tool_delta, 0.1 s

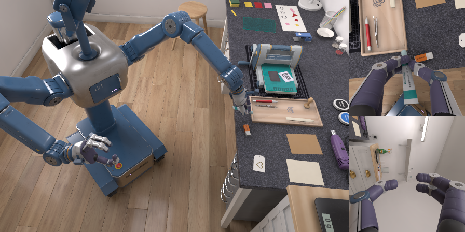R -192 705 397, 94 -31 -16, -28 -94 17, 34, tips 0 -26 129, 12 25 131, -12 25 131. L 341 909 738, 46 89 -3, -24 9 -97, 3, tips 0 12 145, 12 -2 144, -12 -16 147. Camera 1002, 0 79 61, 100 0 0

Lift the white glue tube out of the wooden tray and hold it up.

R521493504503511485501t500500500i500501500m500501500 L463531475497480494497t500491496i500503499m500512496
